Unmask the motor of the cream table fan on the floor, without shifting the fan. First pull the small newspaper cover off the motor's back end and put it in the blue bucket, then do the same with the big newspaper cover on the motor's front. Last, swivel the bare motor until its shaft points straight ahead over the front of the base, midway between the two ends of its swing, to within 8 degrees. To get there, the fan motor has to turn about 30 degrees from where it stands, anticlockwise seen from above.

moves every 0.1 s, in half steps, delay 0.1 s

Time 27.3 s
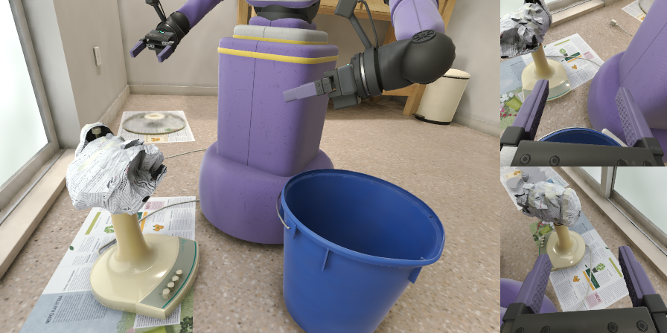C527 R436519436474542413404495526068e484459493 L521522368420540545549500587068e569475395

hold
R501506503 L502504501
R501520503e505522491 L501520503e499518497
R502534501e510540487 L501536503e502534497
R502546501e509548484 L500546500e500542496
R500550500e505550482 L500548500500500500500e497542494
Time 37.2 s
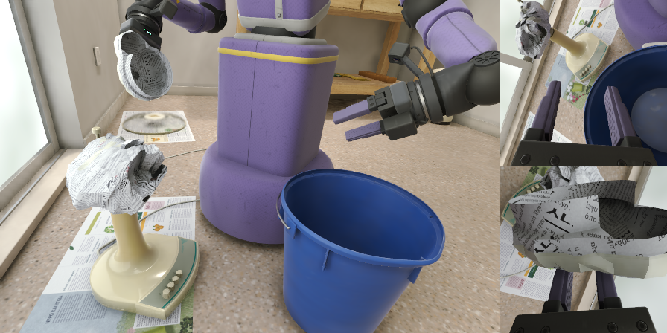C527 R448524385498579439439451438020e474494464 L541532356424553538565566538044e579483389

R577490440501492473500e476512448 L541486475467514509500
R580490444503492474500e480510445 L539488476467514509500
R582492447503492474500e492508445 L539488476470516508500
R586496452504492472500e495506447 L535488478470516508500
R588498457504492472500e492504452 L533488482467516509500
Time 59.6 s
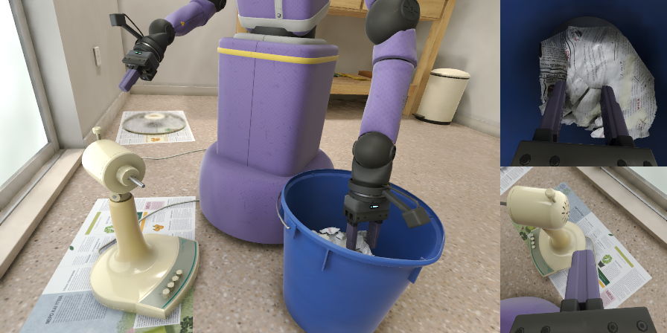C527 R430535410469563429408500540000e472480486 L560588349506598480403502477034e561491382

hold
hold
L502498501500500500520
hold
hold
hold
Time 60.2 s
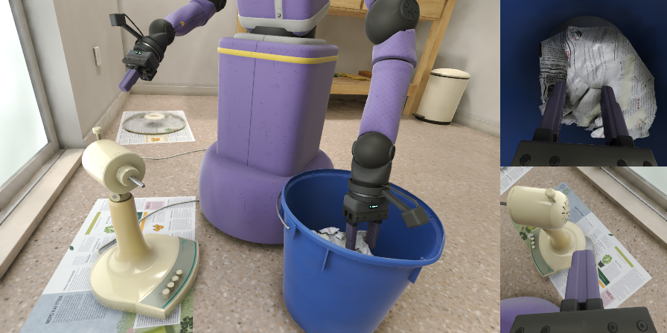C527 R430535410469563429408500540000e472480486 L560588349506598480403502477035e560491382

hold
hold
hold
hold
R507508488500498500500 L499478502
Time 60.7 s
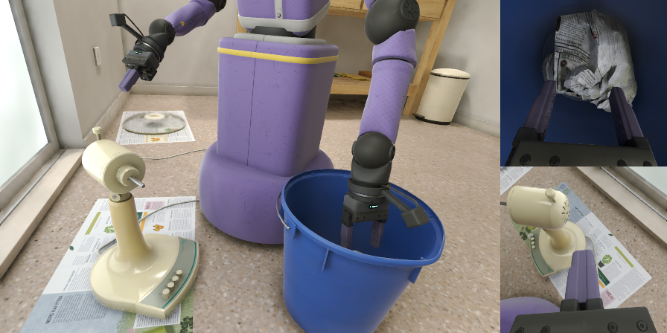C527 R430535410469563429408500540000e472480486 L560588349506598480403501476054e560491382

R513518473500494500500 L499456502
R519528462500492500500 L502432501e577466522
R522534457500490500500 L501416498500500500514
R525536452500488500500e499532456 L501404494497500501500
R526536450500488500500 L500400491494500499500
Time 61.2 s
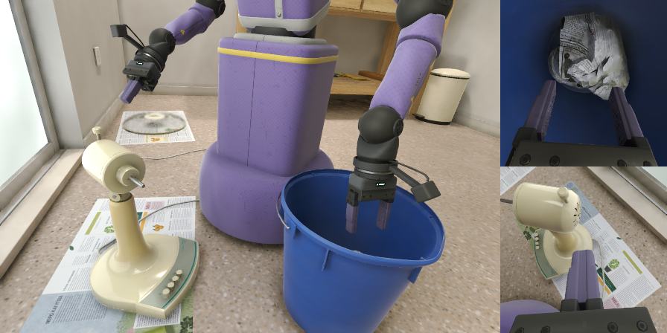C527 R434541402473563427406500535000e471485480 L560575349507598480403502476054e577484386

R525534452500490500500 L502398480483502497500
R520532456500490500500 L502400471473502494500
R515526460500490500500 L502406467471500495500
R512520466500492500500 L501412466471500495500e524464502
R510518469500494500500 L502428471475500495500
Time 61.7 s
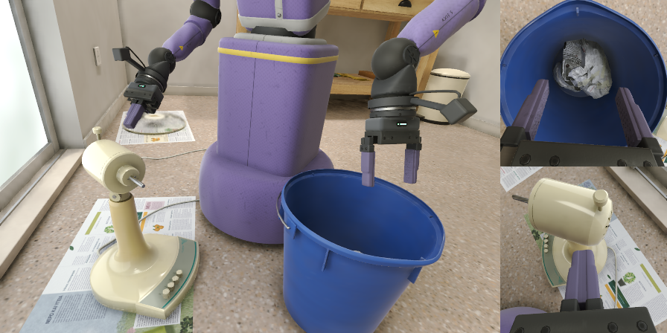C527 R440550389480563425403500525000e469492468 L560548343509593463403501477068e591468386

R507516474500496500500 L503448479481500496500
R505510487 L501472489
R502502497500498500500
L500496500498500499500
hold
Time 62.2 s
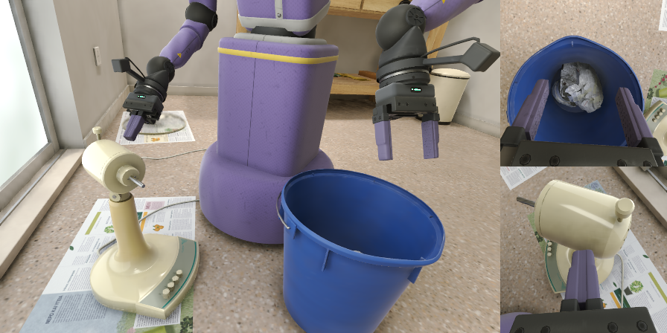C527 R442554383483563424402500522000e468494463 L560536338511587452403500477068e594463386

hold
R494506494501500498500
R488512489
R484510487
R483506490
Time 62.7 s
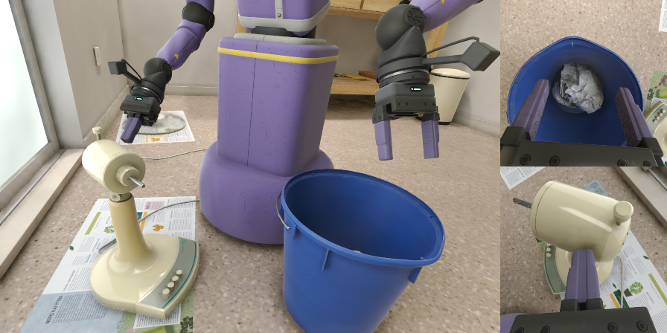C527 R440556382483563424402500522000e465494461 L560536338512587451403500477068e594463386

R483502493
R483504493
R483502493
R482502495
R481502494
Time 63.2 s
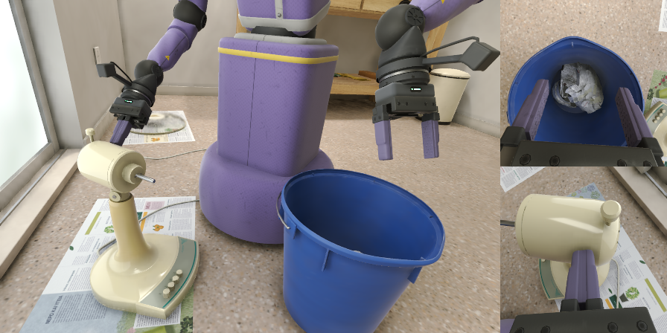C527 R436556379483563424402500522000e460494458 L560536338511587451403500477068e594463386

R478502495
R478500495
R480498495
R488498498
hold
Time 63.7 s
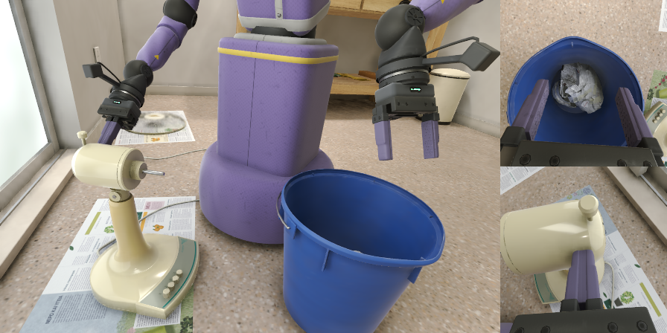C527 R431557378483563424402500522000e455493455 L560536338512587451403500477068e594463386

hold
R503486515
R506468535500500500540
R500448550500500500540
R493434558500500500540
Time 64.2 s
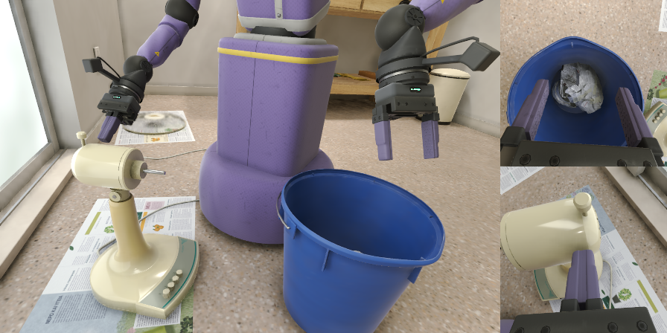C527 R430553381483563424402500522000e456492460 L560536338512586451403500477068e594463386

R489426560500500500540
R487426557498500499540
R490440547498500499533
R492456535
R496476519
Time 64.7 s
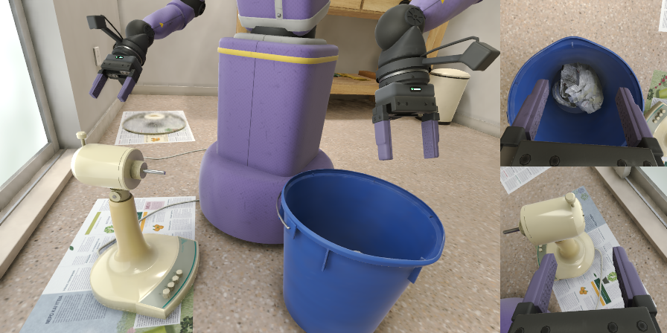C527 R428535396484563424402501522063e458483479 L560536338512586451403500477068e594463386

R499492506
hold
hold
hold
hold
